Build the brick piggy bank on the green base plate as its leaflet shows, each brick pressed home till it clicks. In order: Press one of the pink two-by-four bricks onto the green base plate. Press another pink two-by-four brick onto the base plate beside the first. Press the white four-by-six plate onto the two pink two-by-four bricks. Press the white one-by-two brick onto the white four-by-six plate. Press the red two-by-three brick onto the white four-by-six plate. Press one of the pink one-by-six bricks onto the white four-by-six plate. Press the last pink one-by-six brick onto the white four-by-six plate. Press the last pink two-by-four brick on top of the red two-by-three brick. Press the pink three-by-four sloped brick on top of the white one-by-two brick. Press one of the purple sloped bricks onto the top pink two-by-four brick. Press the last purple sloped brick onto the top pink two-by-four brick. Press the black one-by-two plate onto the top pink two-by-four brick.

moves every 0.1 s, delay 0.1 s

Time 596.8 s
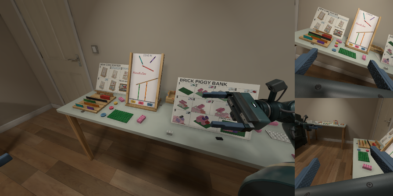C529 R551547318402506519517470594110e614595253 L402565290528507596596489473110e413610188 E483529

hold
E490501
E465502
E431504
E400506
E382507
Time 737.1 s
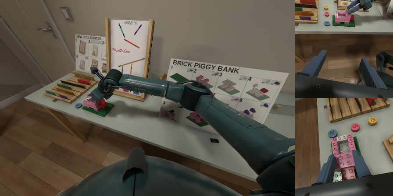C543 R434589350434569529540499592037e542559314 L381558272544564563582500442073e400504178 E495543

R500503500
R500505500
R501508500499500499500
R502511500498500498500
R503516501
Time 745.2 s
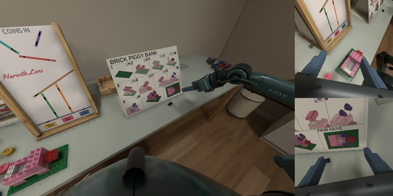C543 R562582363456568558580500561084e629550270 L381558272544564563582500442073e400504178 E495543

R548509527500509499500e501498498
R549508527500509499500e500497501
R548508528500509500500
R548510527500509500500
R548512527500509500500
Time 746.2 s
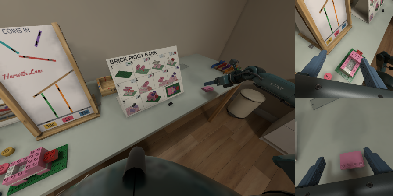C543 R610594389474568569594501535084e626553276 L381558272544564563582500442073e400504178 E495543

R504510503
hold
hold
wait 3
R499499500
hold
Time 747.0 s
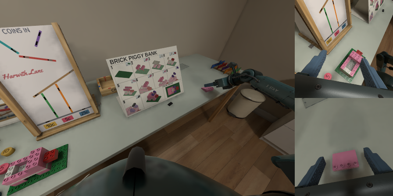C543 R612598390476568569594500533084e625555277 L381558272544564563582500442073e400504178 E495543

R499500500
hold
hold
R497504504500500501493
R495509508
R495515509
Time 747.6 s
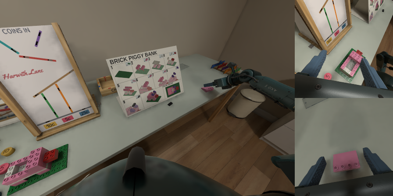C543 R611599391476568569594500533077e624555278 L381558272544564563582500442073e400504178 E495543

R497518506
R499517503
R500513501
R500507500
hold
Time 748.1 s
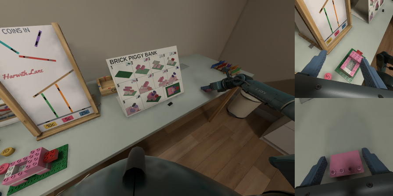C543 R610606394475568569594501533077e621559281 L381558272544564563582500442073e400504178 E495543

hold
R500499500500501500460
R501499500500501500460
R501500500500500500460
R500500500500500500460
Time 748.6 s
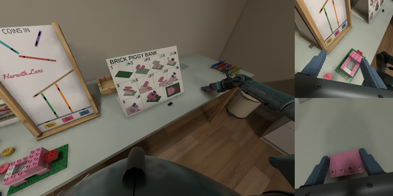C543 R610606394476568569595501532063e621559281 L381558272544564563582500442073e400504178 E495543

R499500500500500500490
R500500500500500500490
R500500500500500500490
hold
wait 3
R500490500
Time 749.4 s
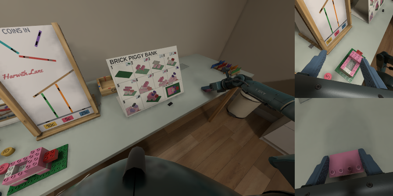C543 R610606394476568569595501532063e621559281 L381558272544564563582500442073e400504178 E495543

R500478500
R500464499
R499458497
R498456491
R495462483500499500500
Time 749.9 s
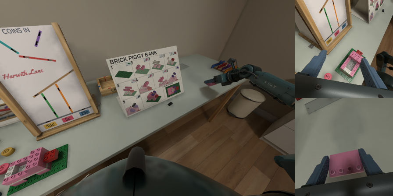C543 R610591392476568569595501532063e623554279 L381558272544564563582500442073e400504178 E495543

R491477473
R489495467
R490504471
R494503481
R496502490
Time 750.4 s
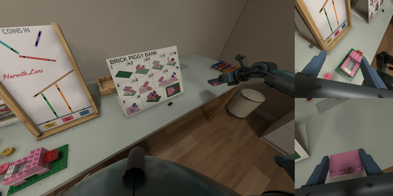C543 R605584379476568569595500532063e630548268 L381558272544564563582500442073e400504178 E495543

hold
hold
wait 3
B499503500
B496509500
B493515500
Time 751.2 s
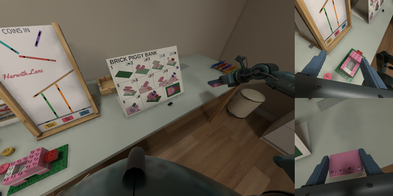C543 R605584377476568569595500533063e631548265 L381558272544564563582500442073e400504178 E495543

B490521500
B488525499
B486530499
B485533499
B484535500
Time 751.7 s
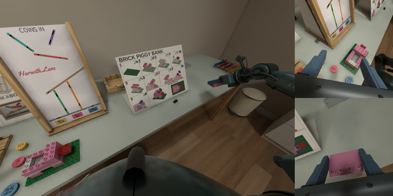C543 R605584377476568569595500533063e631548265 L381558272544564563582500442073e400504178 E495543

B483536500
B483536499
B484535499
B485533499
B486529500
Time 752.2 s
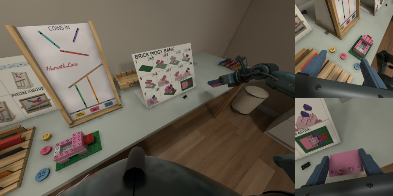C543 R605584377476568569595500533063e631548265 L381558272544564563582500442073e400504178 E495543

B488526499
B490521499
B493516500
B495510500
hold
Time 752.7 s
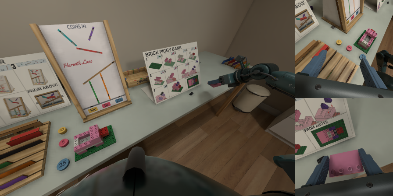C543 R605584377476568569595500533063e631548265 L381558272544564563582500442073e400504178 E495543

hold
hold
hold
hold
hold
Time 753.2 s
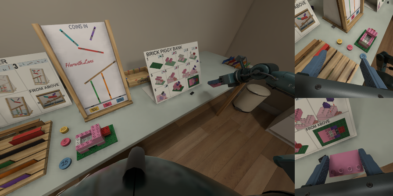C543 R605584377476568569595500533063e631548265 L381558272544564563582500442073e400504178 E495543

hold
R488497497500497500500
R475494494500494500500
R461491492500491500500
R453489490500488500500
R447488488500486500500
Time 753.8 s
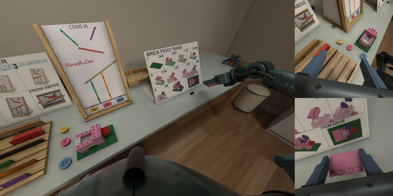C543 R593581375469568567591500542063e631548266 L381558272544564563582500442073e400504178 E495543

R445488487500485500500
R444488487500485500500
R445488487500485501500
R445489486500485501500
R446490484500485500500
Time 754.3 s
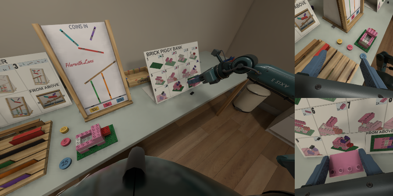C543 R564575368453568556576500564063e628550273 L381558272544564563582500442073e400504178 E495543

R446492482500486500500e488500521
R447494480500486500500
R447496478500485500500
R447497476500485501500
R449498476500486501500
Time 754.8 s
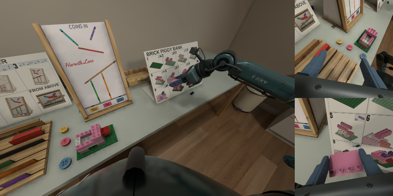C543 R535572359440568542557500582063e621551284 L381558272544564563582500442073e400504178 E495543

R449499474500486500500
R449501473500485500500
R450502472500485500500
R451503471500486500500
R452503470500486500500
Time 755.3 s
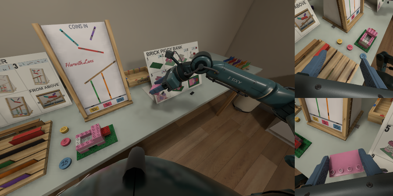C543 R508572345431568524533499594063e610554296 L381558272544564563582500442073e400504178 E495543

R453504469499485501500e470503521
R454504469500486501500
R453505468500486501500
R453506467500485500500
R455507468500485500500
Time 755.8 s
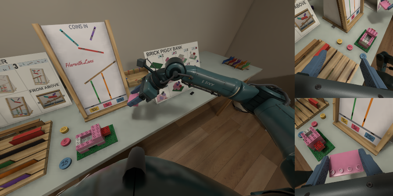C543 R482575329427568505507500600063e594557307 L381558272544564563582500442073e400504178 E495543

R455507467500486500500
R455507467500486501500
R455507468500486501500
R455508467500486500500
R455508467500485500500
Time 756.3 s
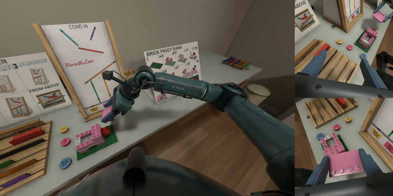C543 R458579311429568486480500598063e572560314 L381558272544564563582500442073e400504178 E495543

R457509468500486500500
R459510469500487501500
R467513473501489501500
R478515481501492500500
R489514490500496500500
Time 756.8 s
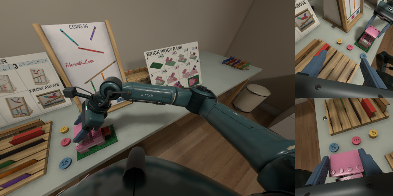C543 R437585296434569469458499591063e548563313 L381558272544564563582500442073e400504178 E495543

R496512497
R500509500
R501507500
hold
hold
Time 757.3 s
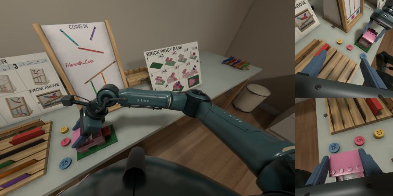C543 R435591294435569468456500590063e545566312 L381558272544564563582500442073e400504178 E495543

hold
hold
hold
R501500501
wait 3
R499505500500499500500
R498509500500498499500
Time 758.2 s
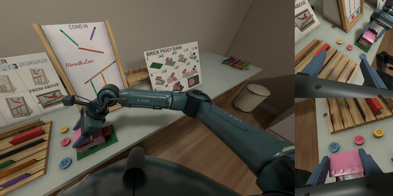C543 R435591295435569468456500590063e545566312 L381558272544564563582500442073e400504178 E495543

R499508500
R500504500
R500503500
hold
R500502500
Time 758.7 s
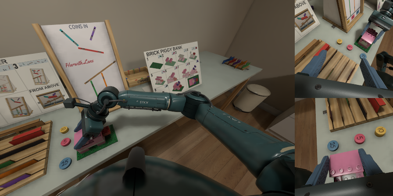C543 R435594295436569467454500589063e544568311 L381558272544564563582500442073e400504178 E495543

R500503500
hold
hold
R501507500500500499500
R502512501501499498500
R502517502501499497500
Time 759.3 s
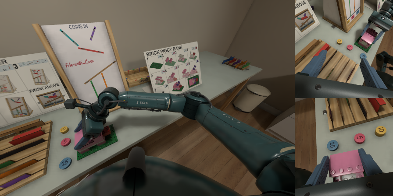C543 R435595295436569467454500589063e544568311 L381558272544564563582500442073e400504178 E495543

R503520502
R503518502501500496500
R503517502501500496500
R501510501501500497500
R500503500501500499500
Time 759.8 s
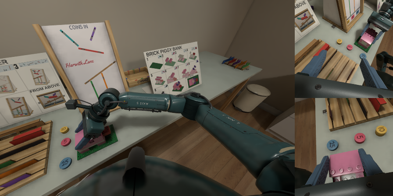C543 R435595295436569466454500589063e544569311 L381558272544564563582500442073e400504178 E495543

R500501500
R500501500501500499510
hold
hold
R500499500500500500500
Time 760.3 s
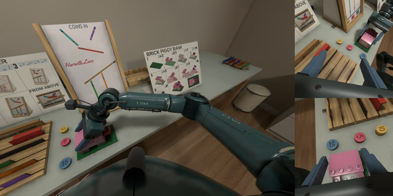C543 R435596295436569467454500589073e544568311 L381558272544564563582500442073e400504178 E495543

hold
R500500500
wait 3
R500489500 L501488500e501506495
R500476500 L502475500e501513491
R501462500 L506462501e501517489
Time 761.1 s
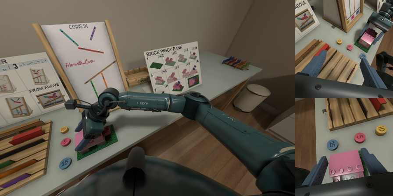C543 R435594295436569467454500589073e544568311 L382556272544564563582500442073e400505177 E495543

R503456500 L512457502e499519490
R509452500 L524463505e497522490
R517457500 L534475507e495523492
R528478500 L532486508500500500500e494520495
R535501499 L522491506e494515498
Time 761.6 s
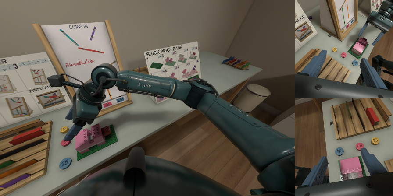C543 R439572294436569467454500589073e546556315 L391538274544564563581500442073e399515172 E495543

R532510498 L512495503e496509500
R522508499
R511504499
R504502500
hold
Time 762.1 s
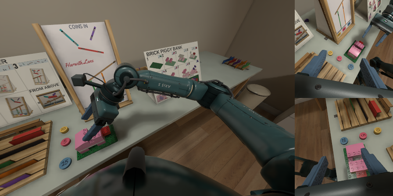C543 R452573294436569467454500589073e559559315 L397535275544564562582500442073e397519172 E495543

hold
R500499500
R500495500e500493500 L500495500e500495500
R500487500e500485500 L500487500e500487500
R500480500e499479500 L500480500e500480500
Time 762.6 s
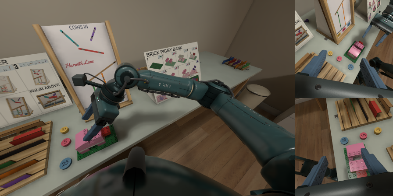C543 R452573294436569466454500589073e559559315 L397535275544564562581500442073e397520172 E495543

R500478500e499477500 L500478500e500478500
R500480500e500479500 L500480500e501479499
R500487500e500486500 L500487500e501485499
Le500495499
hold
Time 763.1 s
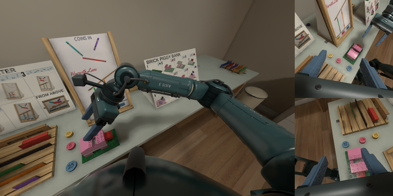C543 R452573294436569467454500589073e559559316 L397535275544564562581500442073e398519172 E495543

hold
hold
hold
B499501496
B498504488
B495508478
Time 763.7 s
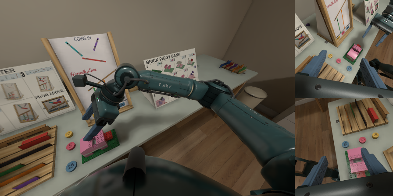C543 R452573294436569466454500589073e559558316 L397535275544564563582500442073e398519171 E495543

B493512468
B491516458
B490519449
B489522442
B487524434
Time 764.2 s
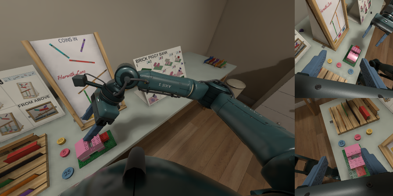C543 R452573294436569467454500589073e558558317 L397535275544564562581500442073e400519170 E495543

B486526428
B485528423
B485530420
B484531418
B484532417
